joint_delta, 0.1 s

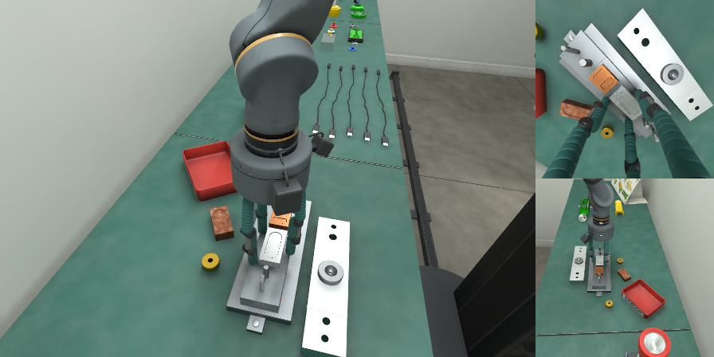R joints -8 -28 66 91 -7 28 -61, 535 261 52, -1 -1 -100, -100 -1 1, 56. Torso joints 863. Camera 472 563 462, 16 -73 -66, -97 -24 2

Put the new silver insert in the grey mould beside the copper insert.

R499501500499497501502508
